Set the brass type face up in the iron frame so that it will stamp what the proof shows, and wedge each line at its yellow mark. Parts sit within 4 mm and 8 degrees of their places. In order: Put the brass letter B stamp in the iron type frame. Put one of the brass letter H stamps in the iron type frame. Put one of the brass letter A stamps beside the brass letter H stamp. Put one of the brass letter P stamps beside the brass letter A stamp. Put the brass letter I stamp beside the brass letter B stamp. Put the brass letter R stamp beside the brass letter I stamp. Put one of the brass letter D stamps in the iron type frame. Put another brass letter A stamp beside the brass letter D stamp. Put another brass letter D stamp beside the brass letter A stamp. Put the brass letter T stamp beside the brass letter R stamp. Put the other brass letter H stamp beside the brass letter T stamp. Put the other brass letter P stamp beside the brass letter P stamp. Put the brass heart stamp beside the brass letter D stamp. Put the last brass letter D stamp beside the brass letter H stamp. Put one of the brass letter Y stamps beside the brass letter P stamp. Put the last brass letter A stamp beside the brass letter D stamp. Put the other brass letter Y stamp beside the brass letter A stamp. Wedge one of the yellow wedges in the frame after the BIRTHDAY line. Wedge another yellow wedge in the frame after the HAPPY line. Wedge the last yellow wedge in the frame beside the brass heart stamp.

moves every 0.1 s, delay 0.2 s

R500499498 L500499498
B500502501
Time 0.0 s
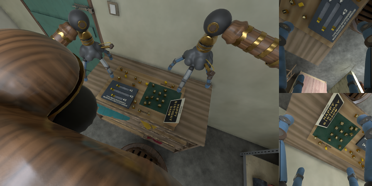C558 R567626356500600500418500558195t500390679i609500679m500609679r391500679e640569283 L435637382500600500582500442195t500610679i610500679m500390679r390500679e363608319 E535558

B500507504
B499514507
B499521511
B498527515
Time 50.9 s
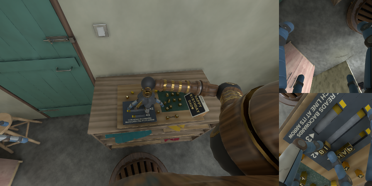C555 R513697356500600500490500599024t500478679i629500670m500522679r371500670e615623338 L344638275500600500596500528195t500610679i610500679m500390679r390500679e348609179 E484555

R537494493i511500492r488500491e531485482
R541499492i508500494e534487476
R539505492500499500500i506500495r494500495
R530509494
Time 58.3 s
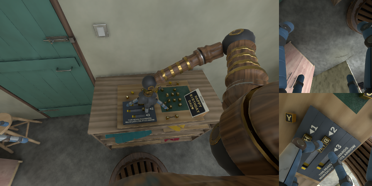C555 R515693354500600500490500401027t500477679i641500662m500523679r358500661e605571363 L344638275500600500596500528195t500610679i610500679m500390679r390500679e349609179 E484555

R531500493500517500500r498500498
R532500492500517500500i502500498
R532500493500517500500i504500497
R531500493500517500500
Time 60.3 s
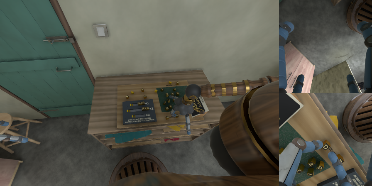C555 R571697342500600500403500474027t500477679i646500657m500523679r354500657e656575310 L344638275500600500596500528195t500610679i610500679m500390679r390500679e348609180 E484555

hold
R499500499
hold
hold
hold
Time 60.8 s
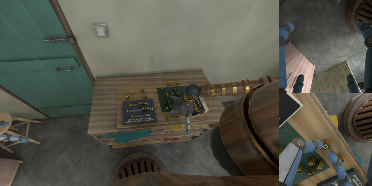C555 R571697342500600500403500474027t500477679i646500657m500523679r354500657e656575311 L344638275500600500596500528195t500610679i610500679m500390679r390500679e348609180 E484555

R500506499500498500500
R501513499500497500500t500503500m500497500
R501513500500498500500t500506500m500495500
R501509500m500494500
Rt500506500m500494500
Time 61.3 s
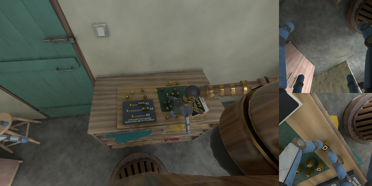C555 R571700342500600500404500472026t500477679i646500657m500523679r354500657e655577311 L344638275500600500596500528195t500610679i610500679m500390679r390500679e348609180 E484555

R500501499t500506500m500494500
Rt500501499m500498499
Rt500504497i497500503m500493496r503500503
R501499499i493500506r506500505
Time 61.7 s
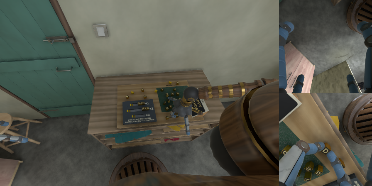C555 R571703342500600500404500471015t500483680i646500657m500518680r354500657e655579312 L344638275500600500596500528195t500610679i610500679m500390679r390500679e348609180 E484555

R501495499t500506497i493500506m500492496r508500506
R499490499i494500505m500493497r508500506
R493481499500501500500t500505498i494500504r508500506
R484474500500502500500
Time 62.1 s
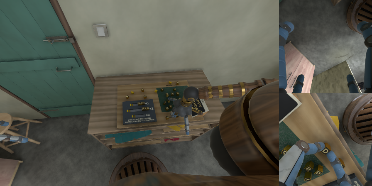C555 R571702342500600500404500471014t500483679i641500662m500517679r359500662e655578311 L344638275500600500596500528195t500610679i610500679m500390679r390500679e348609180 E484555

R471476500500503500500i495500503r506500504
R460481500500504500500i494500504r505500503e480509532
R452487500500504500500
R448492500500503500500
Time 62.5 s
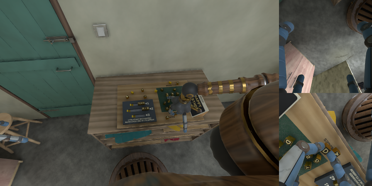C555 R563693342500600500403500474014t500484679i634500666m500517680r367500668e653576316 L344638275500600500596500528195t500610679i610500679m500390679r390500679e348609180 E484555

R446497499500503500500
R447499500500504500500
R447500500500504501500
R448501499500504501500
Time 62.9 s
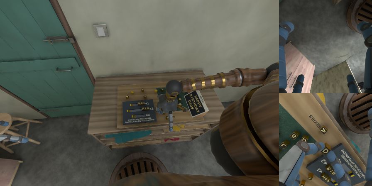C555 R541689342501600500402501480014t500484679i630500670m500517680r370500669e639586334 L344638275500600500596500528195t500610679i610500679m500390679r390500679e348609180 E484555

R451503499500504500500
R457505500500503500500e458519525
R468507500501503501500e469515516
R480509500501503501500
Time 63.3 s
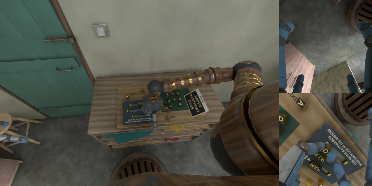C555 R518690342501600499401501486014t500484679i630500670m500517680r370500669e619598348 L344638275500600500596500528195t500610679i610500679m500390679r390500679e348609179 E484555

R492513499
R499515499
R502510500
hold
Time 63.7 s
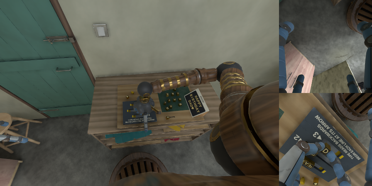C555 R508694342501600500400501490014t500484679i630500670m500517680r370500669e609604353 L344638275500600500596500528195t500610679i610500679m500390679r390500679e349609179 E484555

R501499499
hold
hold
R502501500
R502503500
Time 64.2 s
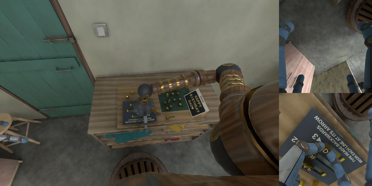C555 R508697343500600500401500490014t500484679i629500670m500517680r370500669e609605352 L344638275500600500596500528195t500610679i610500679m500390679r390500679e348609179 E484555

R502505499
R502506499
R503505500
R503503500
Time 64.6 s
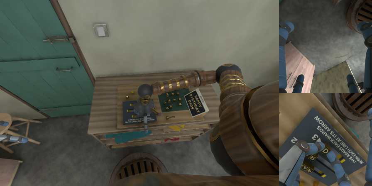C555 R508698343500600500401500490014t500484679i629500670m500517680r370500669e609606352 L344638275500600500596500528195t500610679i610500679m500390679r390500679e348609179 E484555

hold
R502500500
hold
hold
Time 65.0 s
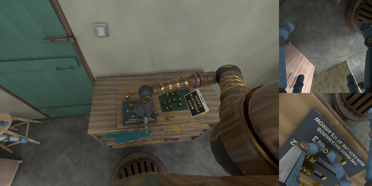C555 R508700343500600500401500490014t500484679i629500670m500517680r370500669e610606351 L344638275500600500596500528195t500610679i610500679m500390679r390500679e348609179 E484555

R501499499
hold
R501500499t500502499m500496498
Rt500501500m500499500
Rt500499500m500501500
Rt500498500m500502500
R501495499t500498499m500502499
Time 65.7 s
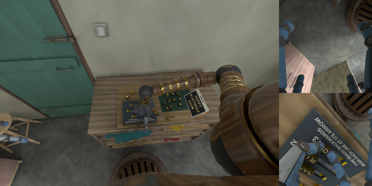C555 R509700343500600500401500490015t500483680i629500670m500518680r370500669e610607351 L344638275500600500596500528195t500610679i610500679m500390679r390500679e348609179 E484555

R501489499t500497500m500503500
R505487499500499500500t500495500i507500496m500505500r493500496
R511488499500498500500t500496500i511500492m500504500r489500493
R520489497500498500500i512500491r488500491
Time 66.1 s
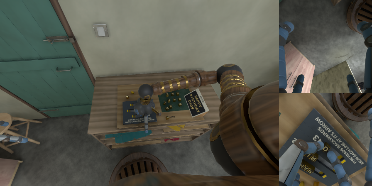C555 R509697343500600500401500490020t500480679i630500670m500520680r370500669e610606352 L344638275500600500596500528195t500610679i610500679m500390679r390500679e348609179 E484555

R531491496500498500500i506500495m500501499r491500493
R540494495500497501500i504500497r494500495
R545496495500497500500i505500496r496500497
R546498495500498500500i505500496e538476474
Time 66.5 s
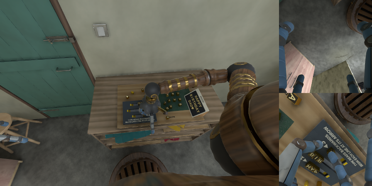C555 R519693342500600500401500486027t500477679i639500664m500523679r357500660e618600348 L344638275500600500596500528195t500610679i610500679m500390679r390500679e348609179 E484555

R546501495500498500500i505500496r499500499
R545503495499497500500i504500496
R542505495499497499500
R534508496500497499500
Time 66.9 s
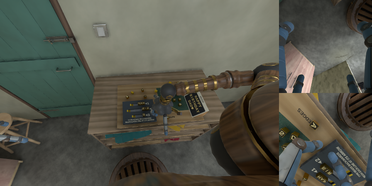C555 R539693340499600500402500482027t500477679i644500660m500523679r355500658e636590336 L344638275500600500596500528195t500610679i610500679m500390679r390500679e348609179 E484555

R523510497500498500500
R514508498500499500500
hold
hold
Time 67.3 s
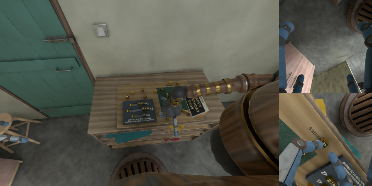C555 R552697338500600500402500478027t500477679i646500657m500523679r354500658e646584325 L344638275500600500596500528195t500610679i610500679m500390679r390500679e348609180 E484555

hold
hold
R501507500
R501514500t500504499m500498500
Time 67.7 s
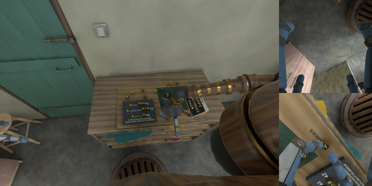C555 R552697338500600500402500478027t500477679i646500657m500523679r354500657e647584324 L344638275500600500596500528195t500610679i610500679m500390679r390500679e348609180 E484555

R501513500t500506499m500495500
R501509499
R501505499t500504500m500495500
R500501499t500501500m500498499
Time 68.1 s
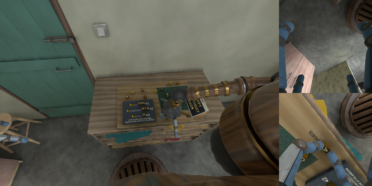C555 R553702339500600500402500478020t500481679i646500657m500521679r354500657e646587324 L344638275500600500596500528195t500610679i610500679m500390679r390500679e348609180 E484555

Rt500503498i495500504m500494497r503500503
Ri493500506r506500505
Rt500505498i492500506m500493497r507500506
R501495500i493500505r506500505
R500489499500501500500i493500505r507500505
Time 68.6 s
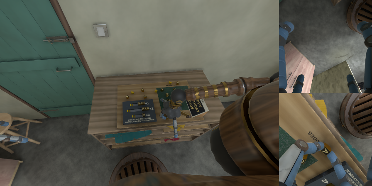C555 R553703339500600500402500478018t500482679i642500660m500520679r356500660e646588324 L344638275500600500596500528195t500610679i610500679m500390679r390500679e348609180 E484555

R493481500500506500500t500504498i495500504
R484475500500512500500
R472476501500516500500i495500504r505500503
R461481502500518500500r505500503
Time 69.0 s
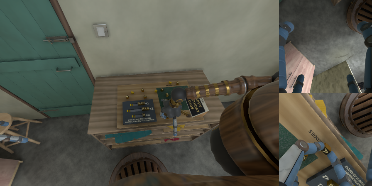C555 R551698339500600500402500482018t500482679i634500666m500520679r365500666e646586325 L344638275500600500596500528195t500610679i610500679m500390679r390500679e348609180 E484555

R453487503500518500500
R450493503500518500500
R449498503500519500500
R449501502500519500500e453533527
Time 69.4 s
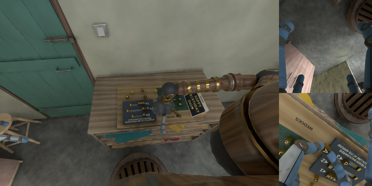C555 R535690340500600500400500508018t500482679i630500670m500520679r370500669e636596334 L344638275500600500596500528195t500610679i610500679m500390679r390500679e348609180 E484555

R452503502501518500500
R458504502501518501500
R469506501500516501500
R481508501500516501500
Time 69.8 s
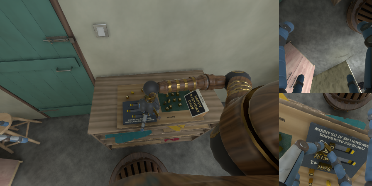C555 R513690341501600500407501537018t500482679i629500670m500520679r370500669e616611345 L344638275500600500596500528195t500610679i610500679m500390679r390500679e348609179 E484555

R492505501501522501500
R499501500501530501500
R502499499501539500500
R501499499501544500500e496531477
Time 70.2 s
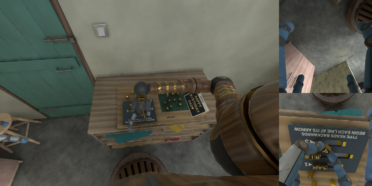C555 R503693342500600499422501562018t500482679i629500670m500520679r370500670e607622344 L344638275500600500596500528195t500610679i610500679m500390679r390500679e349609179 E484555

R501500499500541500500e497517487
R501501499500534500500e499505497
R501508500501519500500
R501514500
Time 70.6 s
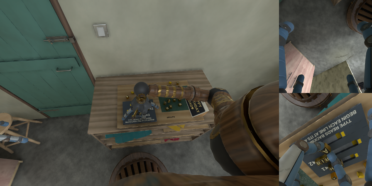C555 R503693342500600499473501596018t500482679i629500670m500520679r370500670e606633336 L344638275500600500596500528195t500610679i610500679m500390679r390500679e348609180 E484555

R501510499500500500500
hold
R501499499
hold
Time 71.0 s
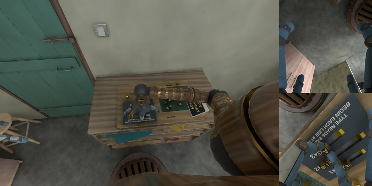C555 R503697342500600500490500599018t500482679i629500670m500520679r370500670e606634335 L344638275500600500596500528195t500610679i610500679m500390679r390500679e348609179 E484555

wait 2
R503501500
R505503500500501501500
R504505499
R502506499500500500500
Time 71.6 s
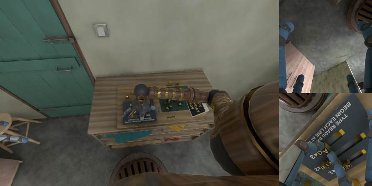C555 R503697342500600500489500599018t500482679i629500670m500520679r370500670e606634335 L344638275500600500596500528195t500610679i610500679m500390679r390500679e348609179 E484555

R502505500
R503503500
hold
hold
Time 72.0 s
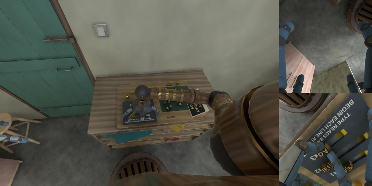C555 R504700342500600500490500599018t500482679i629500670m500520679r370500670e607635333 L344638275500600500596500528195t500610679i610500679m500390679r390500679e348609180 E484555

hold
hold
hold
R502499499
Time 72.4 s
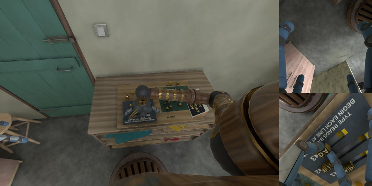C555 R504700342500600500490500599018t500482679i629500670m500520679r370500670e608635333 L344638275500600500596500528195t500610679i610500679m500390679r390500679e348609180 E484555

hold
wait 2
R501500500t500502499m500497499
R501501500t500499500m500499500
R502500499m500501500
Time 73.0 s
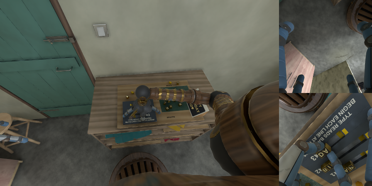C555 R505700342500600500490500599018t500482679i629500670m500520679r370500670e608635333 L344638275500600500596500528195t500610679i610500679m500390679r390500679e348609180 E484555

R502497499t500498500m500502500
R501492499t500498500
R502488500500501500500t500497500m500503500e500495504
R507487501500506500500t500497500i506500496r494500496e505496499
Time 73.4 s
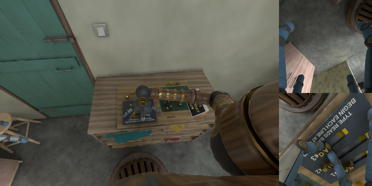C555 R505700342500600500490500599020t500481679i629500670m500521680r370500670e608635333 L344638275500600500596500528195t500610679i610500679m500390679r390500679e348609179 E484555

R515488504500511500500i511500492m500501499r489500493e511499492
R527491508500516500500i513500490r488500491e521500483
R537493511500518500500i510500492r490500492e529499476
R544495512500519500500i507500494r495500495e533497471
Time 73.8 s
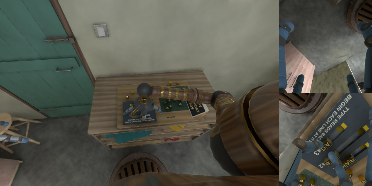C555 R508695343500600500499500600027t500477679i634500667m500524680r365500666e611634332 L344638275500600500596500528195t500610679i610500679m500390679r390500679e349609179 E484555

R547497513500519500500r495500496e533495469
R548498514500519500500r492500493
R548499515500519500500r495500496
R548500515500519499500i501500499r496500496
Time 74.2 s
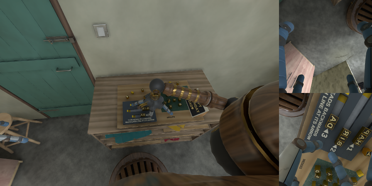C555 R525693349500600500527500596026t500477679i644500659m500523679r360500663e625632319 L344638275500600500596500528195t500610679i610500679m500390679r390500679e348609179 E484555

R548500514500519499500r499500499e522494470
R548500514500518499500e522490473
R548500514500518499500e525478481
R548500514500519500500e523478482
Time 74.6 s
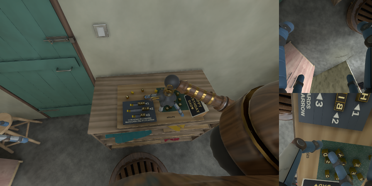C555 R546693356499600500554501584026t500477679i646500658m500523679r355500658e637630304 L344638275500600500596500528195t500610679i610500679m500390679r390500679e348609180 E484555

R548502514500519500500e516489477
R545504513501519500500e509499476
R540506511501518499500e505502479
R529509508500516499500e501505485
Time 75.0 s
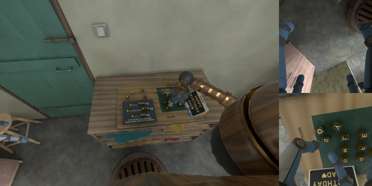C555 R567693362500600499576501565026t500477679i646500657m500523679r354500657e646623293 L344638275500600500596500528195t500610679i610500679m500390679r390500679e348609180 E484555

R518509505500513500500
R509506502500508500500
hold
R501500499501500499500
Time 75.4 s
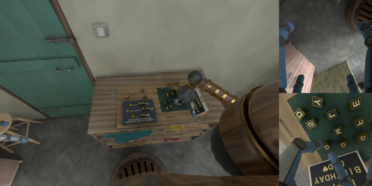C555 R580696366500600500589501546026t500477679i646500657m500523679r354500657e646626286 L344638275500600500596500528195t500610679i610500679m500390679r390500679e348609180 E484555

R500499499
hold
hold
hold
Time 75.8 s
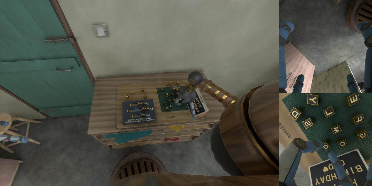C555 R581698366500600500591500542026t500477679i646500657m500523679r354500657e646626285 L344638275500600500596500528195t500610679i610500679m500390679r390500679e348609180 E484555

R501507500500501500500
R502513500t500504500m500497500
R501513499t500506500m500495500
R501509499
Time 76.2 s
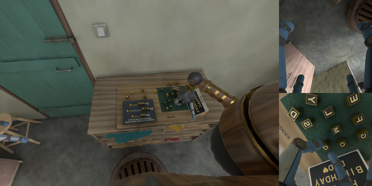C555 R581700367500600500591500541026t500477679i646500657m500523679r354500657e646627285 L344638275500600500596500528195t500610679i610500679m500390679r390500679e348609180 E484555

R501505499m500495500
Rt500503498m500498498
Rt500505497i495500504m500495497r504500503
Ri493500506r507500506
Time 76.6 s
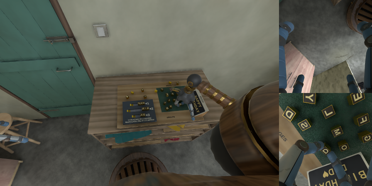C555 R582703367500600500591500541019t500481680i646500657m500520680r354500657e645628284 L344638275500600500596500528195t500610679i610500679m500390679r390500679e348609180 E484555

R500499500t500505498i493500506m500493497r508500506
R500495499i493500505r508500506
R499489499i492500506r508500506
R494481498500495500500i492500505r507500505e505490508
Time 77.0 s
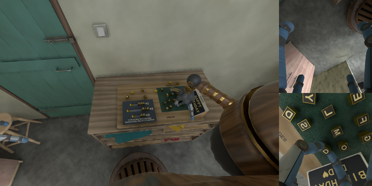C555 R582703367500600500591500541018t500482679i639500663m500520679r361500663e645628284 L344638275500600500596500528195t500610679i610500679m500390679r390500679e348609180 E484555

R487475495500490500500i494500504r506500504
R476475492500486500500
R466480489500483500500
R460487487500483500500i498500501r502500501e494496527
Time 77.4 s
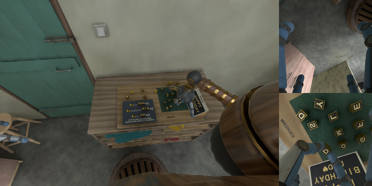C555 R577694365500600500587500550018t500482679i631500668m500520679r369500669e647625287 L344638275500600500596500528195t500610679i610500679m500390679r390500679e348609180 E484555

R457492486499483500500e491499530
R456496486499483500500e487503530
R455499486500483501500e483504530
R455500486500483501500e481504531
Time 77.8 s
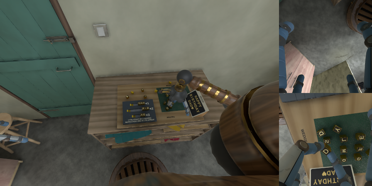C555 R559689360501600500570499571018t500482679i629500670m500520679r371500670e644623298 L344638275500600500596500528195t500610679i610500679m500390679r390500679e348609180 E484555

R456500486500483500500e478505533
R456499486500483500500e476506534
R456499486500483501500e473506533
R456499486499483501500e470505533
